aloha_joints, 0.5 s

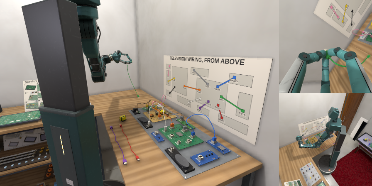R joints -30 30 87 -107 -76 -115, 638 28 1205, 54 -78 -33, -22 25 -94, 8, tips 0 -7 151, 13 8 151, -13 7 151. Torso joints 779. Base. Camera -535 -575 1294, 87 39 -28, 40 -92 -5
[-0.523, 0.525, 1.510, -1.866, -1.319, -2.002, 0.05, 0.000, -0.007, 0.151, 0.013, 0.008, 0.151, -0.013, 0.007, 0.151, 0.779, 0.000, 0.000, 0.000]

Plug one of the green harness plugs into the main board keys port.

[-0.627, 0.444, 1.699, -2.170, -1.561, -2.263, 0.11, 0.000, -0.006, 0.151, -0.020, -0.010, 0.124, 0.019, -0.011, 0.125, 0.779, 0.000, 0.000, 0.000]
